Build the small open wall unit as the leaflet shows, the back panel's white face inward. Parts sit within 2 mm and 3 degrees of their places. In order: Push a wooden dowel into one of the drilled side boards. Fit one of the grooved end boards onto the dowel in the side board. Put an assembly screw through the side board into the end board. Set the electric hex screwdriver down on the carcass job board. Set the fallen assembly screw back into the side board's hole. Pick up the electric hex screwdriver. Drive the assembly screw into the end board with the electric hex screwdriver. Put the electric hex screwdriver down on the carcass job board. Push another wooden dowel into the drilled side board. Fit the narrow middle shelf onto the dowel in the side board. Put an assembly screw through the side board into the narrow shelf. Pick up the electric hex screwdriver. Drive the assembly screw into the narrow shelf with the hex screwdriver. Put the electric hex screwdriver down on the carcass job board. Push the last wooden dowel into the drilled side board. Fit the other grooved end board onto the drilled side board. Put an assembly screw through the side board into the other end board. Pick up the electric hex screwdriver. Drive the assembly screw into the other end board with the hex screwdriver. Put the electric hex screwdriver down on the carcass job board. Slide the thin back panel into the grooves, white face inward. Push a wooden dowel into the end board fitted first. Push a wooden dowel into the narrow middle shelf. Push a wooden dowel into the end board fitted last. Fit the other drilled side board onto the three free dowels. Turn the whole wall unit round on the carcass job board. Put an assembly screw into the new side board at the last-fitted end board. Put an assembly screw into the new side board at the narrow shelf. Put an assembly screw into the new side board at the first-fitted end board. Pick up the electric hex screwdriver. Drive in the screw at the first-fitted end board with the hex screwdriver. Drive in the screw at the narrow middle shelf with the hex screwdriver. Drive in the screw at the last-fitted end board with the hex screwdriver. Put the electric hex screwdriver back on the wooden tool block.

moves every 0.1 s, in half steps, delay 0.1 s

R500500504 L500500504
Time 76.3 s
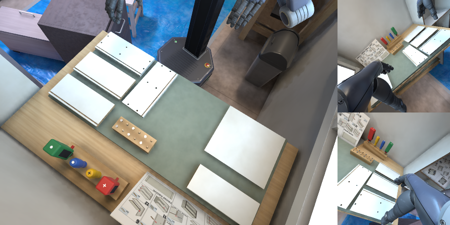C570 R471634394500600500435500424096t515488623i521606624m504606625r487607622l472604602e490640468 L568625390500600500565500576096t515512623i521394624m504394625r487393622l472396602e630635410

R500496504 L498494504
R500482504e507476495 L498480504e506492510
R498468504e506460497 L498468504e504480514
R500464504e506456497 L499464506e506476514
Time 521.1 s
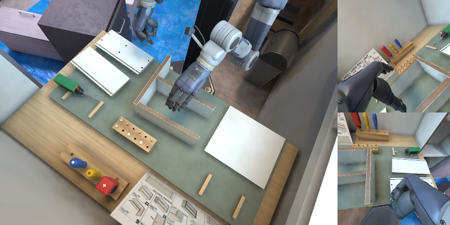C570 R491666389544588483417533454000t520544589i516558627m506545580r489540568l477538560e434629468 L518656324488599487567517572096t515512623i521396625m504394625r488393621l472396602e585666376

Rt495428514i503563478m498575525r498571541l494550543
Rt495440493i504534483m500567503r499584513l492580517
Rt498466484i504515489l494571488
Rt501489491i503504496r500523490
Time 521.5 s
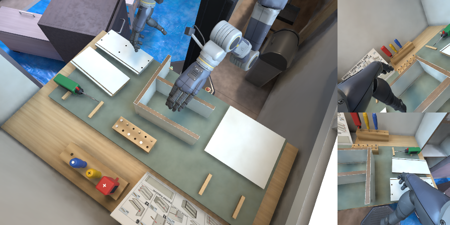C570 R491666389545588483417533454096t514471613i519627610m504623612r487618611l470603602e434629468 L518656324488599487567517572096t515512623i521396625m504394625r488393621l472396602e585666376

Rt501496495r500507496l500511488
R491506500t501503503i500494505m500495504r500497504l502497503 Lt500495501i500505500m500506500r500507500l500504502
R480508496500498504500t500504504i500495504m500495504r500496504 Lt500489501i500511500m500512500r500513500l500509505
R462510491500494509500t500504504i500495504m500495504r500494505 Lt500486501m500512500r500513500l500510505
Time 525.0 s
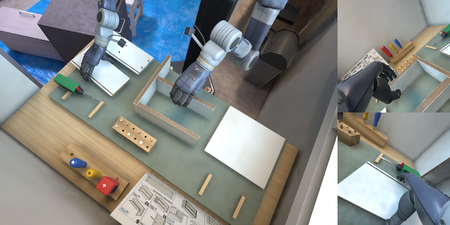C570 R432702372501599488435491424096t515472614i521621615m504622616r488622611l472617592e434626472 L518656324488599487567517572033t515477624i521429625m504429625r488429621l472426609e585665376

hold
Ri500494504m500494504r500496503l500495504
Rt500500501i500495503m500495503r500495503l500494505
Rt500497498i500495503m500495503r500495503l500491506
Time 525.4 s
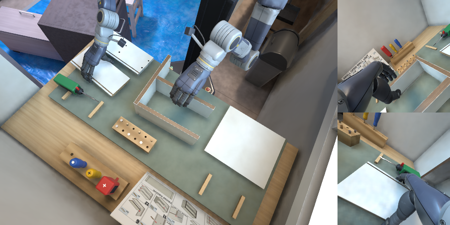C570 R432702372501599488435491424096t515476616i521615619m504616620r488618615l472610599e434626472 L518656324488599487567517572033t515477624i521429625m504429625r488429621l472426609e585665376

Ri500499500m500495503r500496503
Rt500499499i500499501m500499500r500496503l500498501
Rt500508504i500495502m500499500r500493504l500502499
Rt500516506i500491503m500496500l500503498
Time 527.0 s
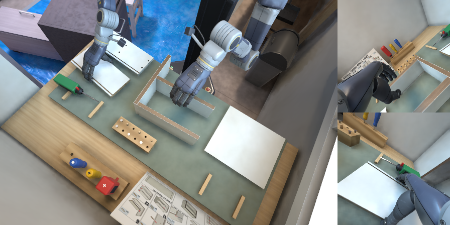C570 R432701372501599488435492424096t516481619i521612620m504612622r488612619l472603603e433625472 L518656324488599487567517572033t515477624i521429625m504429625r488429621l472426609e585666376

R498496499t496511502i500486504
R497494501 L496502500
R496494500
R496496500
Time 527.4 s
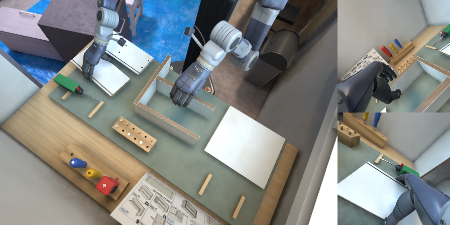C570 R432700372501599488435492424096t516482619i521612620m504612622r488612619l472603603e433624472 L518656324488599487567517572033t515477624i521429625m504429625r488429621l472426609e585666376

R496498498500498500500
R496498498t496509502m501493502
R497498501
hold
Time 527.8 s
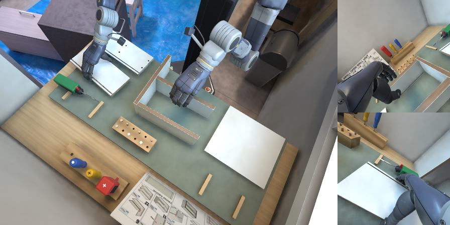C570 R432699372501599488436491424096t515481619i521612620m504612622r488612619l472603603e433623472 L517656324488599487567517572033t515477624i521429625m504429625r488429621l472426609e585666376

hold
R496502498
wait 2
R497498501 L497496505499506502500
R497494501 L498486512497512505500
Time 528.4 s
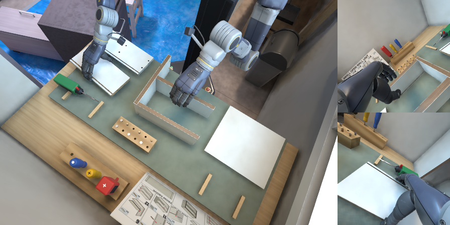C570 R432699372501599488436491424096t515481619i521612620m504612622r488612619l472604603e432623472 L517656324488598487568517571033t515477624i521429625m504429625r488429621l472426609e585666376

R498484499 L498474521495520509500
R499476497501502498500 L499464529496526512500
R502464496501504494500 L498456533495530513500
R505452494502504492500e483464480 L497454535493534514500
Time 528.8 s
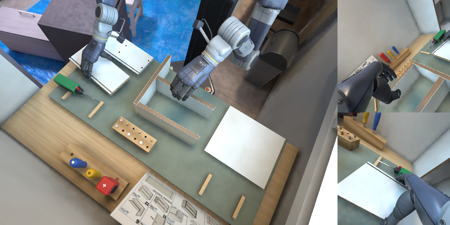C570 R432695372501599488435492424096t515481619i521612620m504612622r488612619l472604603e432621473 L518650328480597487576524561033t515477624i521429625m504429625r488429621l472426609e586666377

R510442489504506488500t497509502i500485505m500492502r500493502e481456472 L499454536493534514500
R513436489503508486500e483456473 L499456536493534512500
R515432490503510486500e484456474 L499456536495534513500
R515430490504510484500e487458468 L497456535494534515500
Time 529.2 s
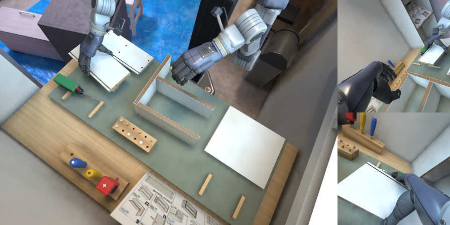C570 R435682371509599490431498427096t515481619i521612621m504611623r488611619l472604602e429612471 L518639336467593488585536538033t515477624i521429625m504429625r488429621l472426609e587665375

R513432489504510484500e488456467 L497456535493534514500
R513438489504510484500 L497456535493534512500
R519448485506512480500 L498460530496530512500
R523462483506514476500 L498468526497524510500
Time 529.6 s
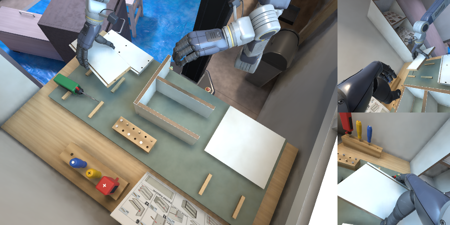C570 R440667368520598491426509434096t515481619i521612621m504611623r488611619l472604602e427603468 L518628345454588493588547512033t515477624i521429625m504429625r488429621l472426609e588663370

R528476481507516474500 L496480516498518508500
R531486480509518471500 L495490509500510504500
R532490478508520468500e499500443
R532492478507520470500e499496445
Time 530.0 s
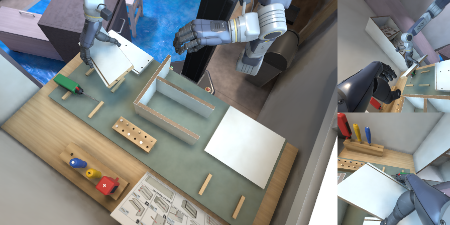C570 R449660364540591493422531446096t515481619i521612621m504611623r488611619l472604602e426603459 L518622349448585498585552499033t515477624i521429625m504429625r488429621l472426609e588662367

R532492478507520470500
R534490479507520470500
R534492479507520470500
R534492479507520470500
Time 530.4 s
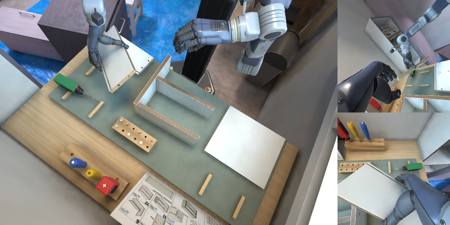C570 R457657360557582491423549459096t515481619i521612621m504611623r488611619l472604602e426605454 L518622349448585498585552499033t515477624i521429625m504429625r488429621l472426609e587662367

R534492479508520468500
R534492479508520468500e505502455
R534492479507520470500
R533494481507520470500
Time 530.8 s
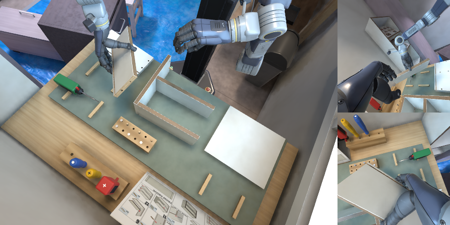C570 R467654354575565484434571476096t515481619i521612621m504611623r488611619l472604602e427609447 L518622349448585498585552499033t515477624i521429625m504429625r488429621l472426609e587662367

R535494480507520470500
R535492480507520470500
R535492480508518468500
R534494482508520468500
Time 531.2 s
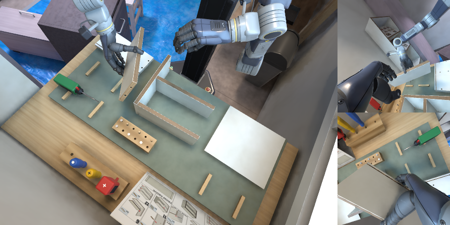C570 R477651350585547475449586490096t515481619i521612621m504611623r488611619l472604602e429614444 L518622349448585498585552499033t515477624i521429625m504429625r488429621l472426609e587662367

R537494481507520470500e509510471 L493502501499502497500
R535492480507520470500e510512473 L489502503498504495500
R533494481509518471500 L479502509499508488500
R531494485507516474500 L470502514498514483500
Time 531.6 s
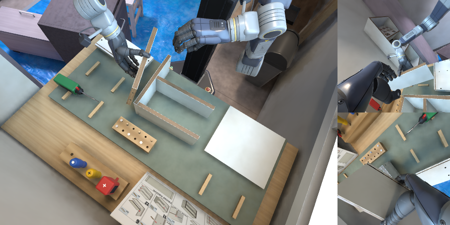C570 R486649345589528463470596502096t515481619i521612621m504611623r488611619l472604602e431619441 L517622350450587499587550497033t515477624i521429625m504429625r488429621l472426609e586660363

R523496487504514480500 L463502519496518478500
R514498491503510486500 L458502523497522471500
R504500497 L455502526495524470500
L455502526495524470500
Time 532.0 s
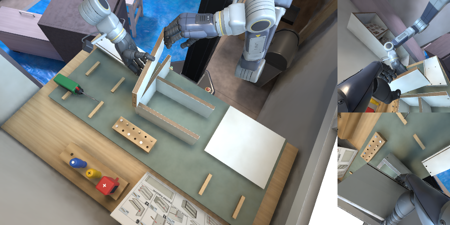C570 R491647343588518457483598507096t515481619i521612621m504611623r488611619l472604602e433622441 L511622353465594502592535484033t515477624i521429625m504429625r488429621l472426609e581652353

L457502525496522473500e480448453
L461502522497520476500e491446457
L469504515499514481500e498460470
L479504509499508488500e506476480
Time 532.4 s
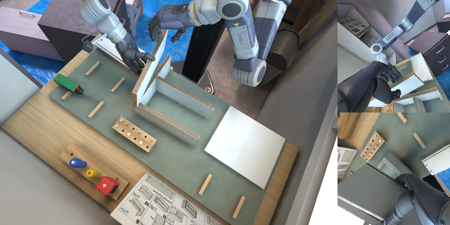C570 R491647343588518456484598507096t515481619i521612621m504611623r488611619l472604602e433622441 L503623359486599504593514467033t515477624i521429625m504429625r488429621l472426609e572639341

L488502505500504496500
L495502502
Rt498509502i499484504m501493501r501492502
hold
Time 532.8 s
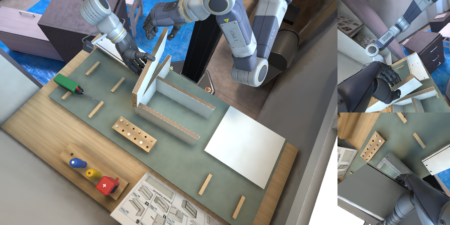C570 R491647343588518456484598507096t515481619i521612621m504611623r488611619l472604602e433623441 L501623360492600504593509464033t515477624i521429625m504429625r488429621l472426609e570635339

hold
L490522502
L487542502501498498500
L487562502
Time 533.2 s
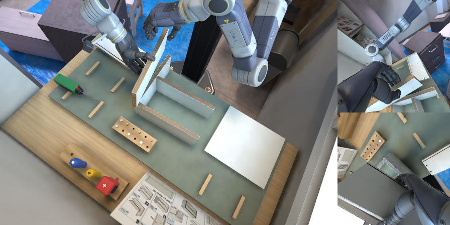C570 R491647343588518456484598507096t516481619i521612620m504611623r488611619l472604602e433623441 L500626361492600504593509464033t515477624i521429625m504429625r488429621l472426609e571638341

L489574503500498500500
L489578503
L489574503
L490564502
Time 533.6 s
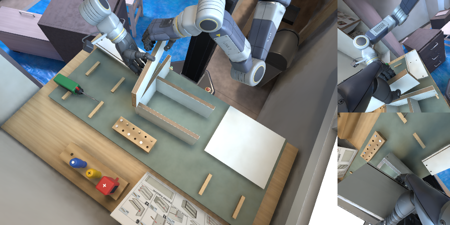C570 R491647343588518456484598507096t516481619i521612620m504611623r488611619l472604602e433623441 L498641361492600504593509465033t515477624i521429625m504429625r488429621l472426609e577648349

L493550501
L495532502
L496516500
L496508500
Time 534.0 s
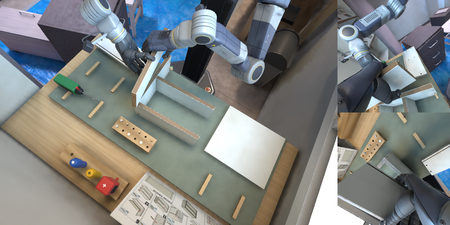C570 R491647343588518456484598507096t516481619i521612620m504611623r488611619l472604602e433623441 L498650362492600504593509465033t515477624i521429625m504429625r488429621l472426609e579652353

L496506500
hold
hold
Lt500496500i500505500m500505500r500505500l500505500
hold
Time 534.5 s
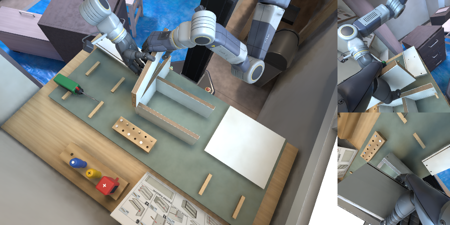C570 R491647343588518456484598507096t516481619i521612620m505611622r488611619l472604602e433623441 L498651362491600504593509465031t515477624i521430625m504430625r488430621l472428609e579653353

Lt500496500i500505500m500505500r500505500l500505500
Lt500497500i500505500m500505500r500505500l500505500
Lt500497500i500505500m500505500r500504500l500505500
Lt500497500i500505500m500505500r500505500l500506500
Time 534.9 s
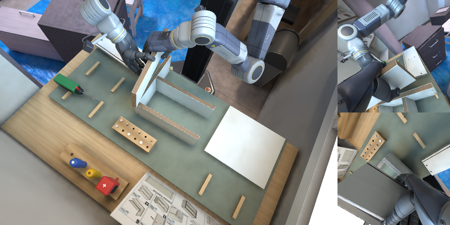C570 R491647343588518456484598507096t516481619i521612620m505611622r488611619l472604602e433623441 L498651362491600504593509465020t515472624i521437626m504437625r488437621l472435609e579653353

Lt500496500i500505500m500505500r500505500l500506500
Lt500496500i500506500m500505500r500505500l500506500
Lt500499500i500506500m500501500r500505500l501506500
Lt501491497i500505498m500503498r500501500l501505500
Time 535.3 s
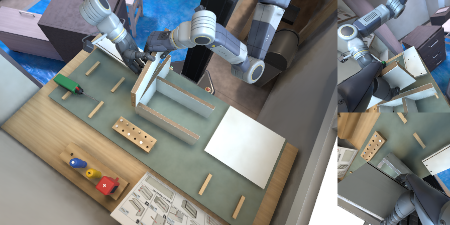C570 R491647343588518456484598507096t516481619i521612620m505611622r488611619l472604602e433623441 L498651362491600504593509465014t515471625i521443626m504442626r488442622l472442610e579653353

Lt503472489i499513494m500507496r500503499l501502499
Lt506457477i498520489m501511494r500506498l501503499
Lt506455474i498524488m501513494r500507497l501504499
Lt506455474i497525487l501503499
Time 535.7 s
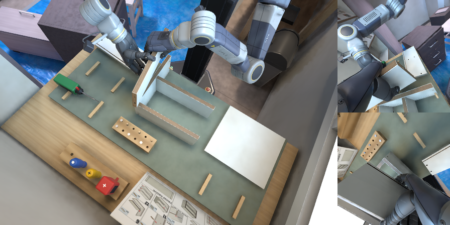C570 R491647343588518456484598507096t516481619i521612620m504611622r488611619l472604602e433623441 L498651362491600504593509465010t516468624i524443625m505443625r487442622l472443610e579653353

Lm500513494r501507497l500504499
Ll501504499
hold
Rt498505502i500493503m500496501r500497501l500501500
Rt499500500i500500501m500500501r500500501
Rt500499499i500501499m500501499r500501499
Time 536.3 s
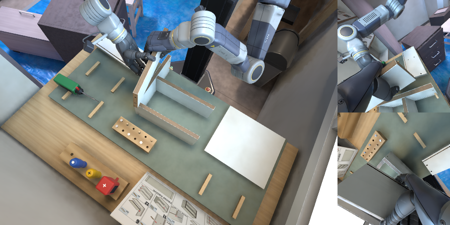C570 R491647343588518456484598507096t516481619i521612620m504611622r488611619l472604602e433623441 L497651362492600504593509464010t515467623i520443625m503443625r487443622l471443610e579652353

R493504501t499497498i500502498m500502498r500502498l500502499
Rt505496497i500503497m500503497r500503497l500504498
Rt500494497i500507495m500508494r500508494l500510492
R497504501t496495497m500508494r500508495l500509493 Lt504457475i499527486r500503499l500501500
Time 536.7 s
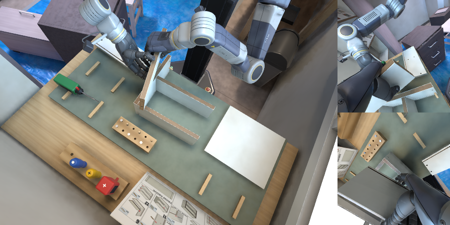C570 R491647343588518456484598507096t518477617i521616618m504616620r488616616l472607600e433623441 L498651362492600504593509465009t517467624i520442625m504444625r488446620l473447609e579653353

Rt497497497m500505496
Rm500501499r500502499l500505496
Rl499504496
hold
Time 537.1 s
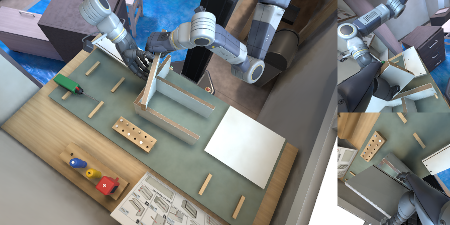C570 R491647343588518456484598507096t515474615i521621614m504622615r488623612l472615594e433623441 L498651362492600505593509465009t518467624i522442625m504444625r487446621l473447609e579653353

Lt502456474r501504499l500501500
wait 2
R481500506
R465496515
R448494527e493486514
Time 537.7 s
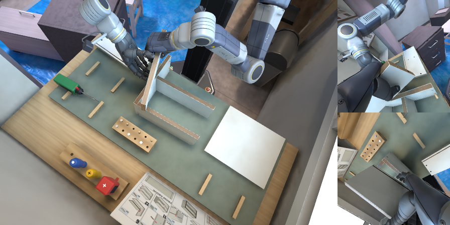C570 R489647344588518456484598507096t512474614i521621614m504622615r488623612l472616593e432623443 L498651362492600505593509465009t517467624i522442625m504444625r488446621l472448609e579653353

R436492532e490482519
R434492531 Lt501456474l501500500
R443492527
R465496515
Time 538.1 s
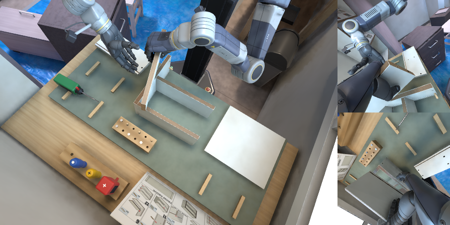C570 R478644350588518456484598507096t512474614i521621614m504622615r488623612l472616593e431621449 L498651362492600505593509465009t517467624i522442625m504444625r488446621l473447609e579653353

L496500498
hold
hold
hold
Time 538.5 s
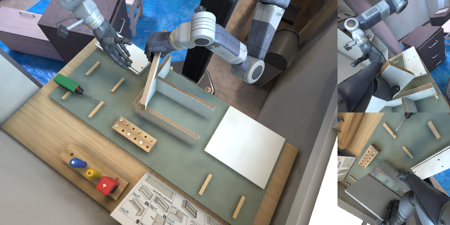C570 R473643352588518456484598507096t512474614i521621614m504622615r488623612l472616593e430621451 L498651362492600505593509465009t517467624i522442625m504444625r488446621l473447609e579653353

hold
Rt508501501i500502499
Rt536522506i501508496m500506500r499501499 Lt500456475l501501499
Rt560553499i503513492m500516497r498508496l497504496
Rt558582480i505516487m500522493r497514492l494503497
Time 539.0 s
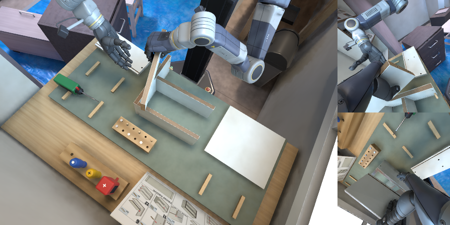C570 R474643352588518456484598507096t550495620i522629610m504630615r487625610l471617593e430621451 L498651362492600505593509465009t517467624i522442625m504444625r488446621l473447609e579653353

Rt525593462i504512490m500523488r496515491l491504496
Rt484580460i502508492r497513490l491505494
Rt471547477i501504495
Rt480518493i499499501m500499500r499503497
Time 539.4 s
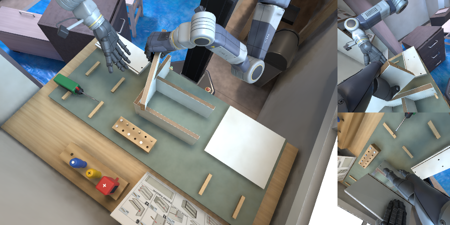C570 R474643352588518456484598507035t566598576i526642598m504653603r483643599l461621588e430621451 L498651362492600505593509465009t517467624i522442625m504444625r488446621l473447609e579653353

Rt493497505i494478519m500479515r500492507l499500499
Rt494481512i490445530m499432521r502451523l502479513
Rt485467512i493420523m501402489r506410503l510439511
Rt472458502i497431507m503420454r507413463l515423482
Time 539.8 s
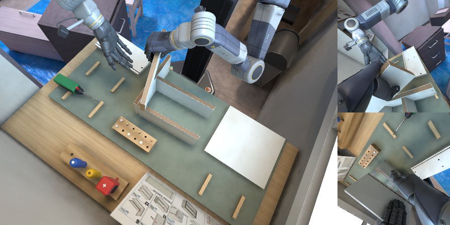C570 R474643352588518456484598507000t552583588i517589628m504580622r486589620l465592604e430621451 L498651362492600505593509465009t517467624i522442625m504444625r488446621l473447609e579653353

Rt471462495r504451451l512447459
Rt479475493i500489498r502487469l509481466 Lt499456475r500505498
Rt490489495i500498500m500499494
Ri500498500r500500494l501500494
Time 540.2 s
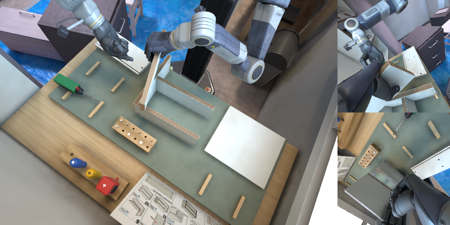C570 R474643352588518456484598507000t524546583i517552626m506543576r490540571l477539565e430621451 L498651362492600505593509465009t516467624i522443625m504444625r488446621l473447609e579653353

Rt498498499i501496499 Le528494490
Rt499499499 Le541480470
Le549468458
Le552462457
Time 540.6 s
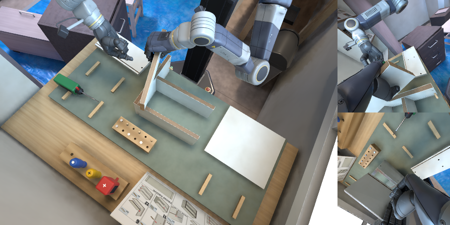C570 R474644352588518456484598507000t521544580i517549625m506543574r490540567l478539560e430621451 L498651362492600505593509465009t516467624i522443625m504444625r487446621l473447609e582650349

Le554456458
L496500500e553450460
Le552444462
Le552438462
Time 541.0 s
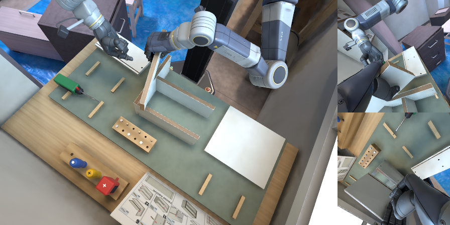C570 R474643352588518456484598507000t521544580i517548625m506543574r490540566l478539560e430621451 L498651362492600504593509465009t516467624i522443625m504444625r487446621l473447609e589639339

Le550434465
Le545430470
Le543430475
Le539456487
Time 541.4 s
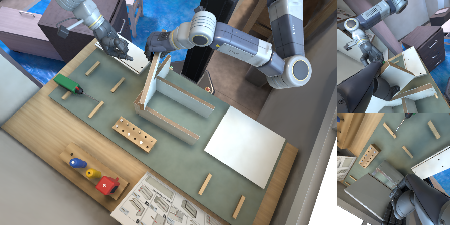C570 R474644352588518456484598507000t521544580i517548625m506543574r490540566l478539560e430621451 L498651362492600505593509465009t516467624i522443625m504444625r487446621l473447609e594623330

hold
Lt498456475m501511494r501506498l500501500
hold
hold
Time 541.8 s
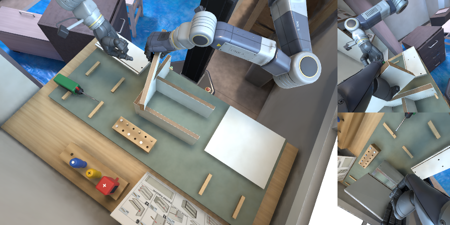C570 R474643352588518456484598507000t521544580i517548625m506543574r490540566l478539560e430621451 L498651362492600505593509465009t516468624i522443625m504444625r487445622l473447609e595616328

R483508507 L498494499498498499500
R472514519 L503488499498494499500
R474528532498500504500 L512488499496486498500
R485544542497498510500 L519490499495476497500
